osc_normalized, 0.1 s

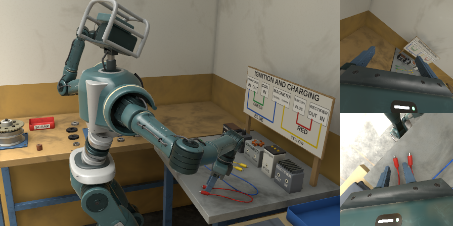R 327 -325 44, -28 19 -94, 52 85 1, 34. L 172 416 463, 96 -5 -29, 8 -91 41, 110. Base. Camera -214 -1315 732, 33 88 -34, 94 -34 3

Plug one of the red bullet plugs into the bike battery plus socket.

[-0.010, 0.008, -0.033, 0.000, 0.000, 0.000, 0.38, 0.000, 0.000, 0.000, 0.000, 0.000, 0.000, -1.00, 0.000, 0.000, 0.000]
